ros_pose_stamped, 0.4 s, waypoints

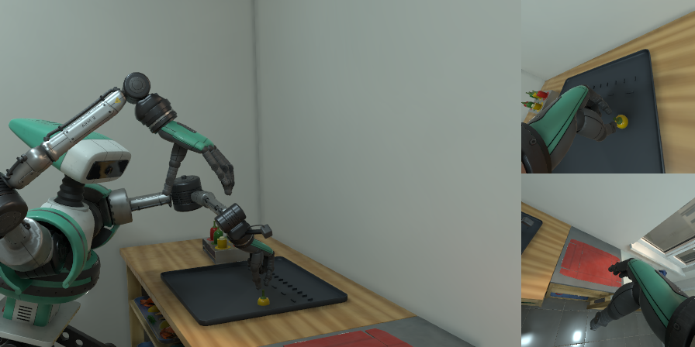R 458 -382 392, 0 0 -100, 100 0 0, 96, tips 15 -12 123, 21 106 124, 4 106 125, -13 107 122, -28 104 102. L 589 46 62, 0 0 -100, -64 -77 0, 8, tips 15 -31 124, 15 -63 126, 7 -44 74, -10 -40 66, -21 -39 59. Base. Camera 551 -1578 579, 3 99 -13, 100 -3 -3
right_pose: {position: {x: 0.4583, y: -0.3820, z: 0.3915}, orientation: {x: 0.707, y: 0.707, z: 0.000, w: 0.000}}
right_gripper: {position: 0.0960}
right_thumb: {thumb_x: 0.0149, thumb_y: -0.0120, thumb_z: 0.1231}
right_index: {index_x: 0.0211, index_y: 0.1056, index_z: 0.1242}
right_middle: {middle_x: 0.0040, middle_y: 0.1063, middle_z: 0.1253}
right_ring: {ring_x: -0.0125, ring_y: 0.1067, ring_z: 0.1216}
right_little: {little_x: -0.0282, little_y: 0.1044, little_z: 0.1022}
left_pose: {position: {x: 0.5887, y: 0.0464, z: 0.0625}, orientation: {x: -0.940, y: 0.341, z: 0.000, w: 0.001}}
left_gripper: {position: 0.0077}
left_thumb: {thumb_x: 0.0151, thumb_y: -0.0307, thumb_z: 0.1242}
left_index: {index_x: 0.0151, index_y: -0.0631, index_z: 0.1256}
left_middle: {middle_x: 0.0065, middle_y: -0.0437, middle_z: 0.0741}
left_ring: {ring_x: -0.0096, ring_y: -0.0401, ring_z: 0.0658}
left_little: {little_x: -0.0212, little_y: -0.0392, little_z: 0.0594}
base: {forward: 0.0000, left: 0.0000, turn_left: 0.000}

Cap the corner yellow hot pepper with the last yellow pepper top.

right_pose: {position: {x: 0.4585, y: -0.3819, z: 0.3916}, orientation: {x: 0.707, y: 0.707, z: 0.000, w: 0.000}}
left_pose: {position: {x: 0.5894, y: 0.0466, z: 0.0414}, orientation: {x: -0.940, y: 0.341, z: 0.001, w: 0.000}}
left_gripper: {position: 0.0003}
left_thumb: {thumb_x: 0.0151, thumb_y: -0.0348, thumb_z: 0.1242}
left_index: {index_x: 0.0161, index_y: -0.0571, index_z: 0.1256}
left_middle: {middle_x: 0.0065, middle_y: -0.0438, middle_z: 0.0742}
left_ring: {ring_x: -0.0097, ring_y: -0.0406, ring_z: 0.0658}
left_little: {little_x: -0.0207, little_y: -0.0391, little_z: 0.0587}
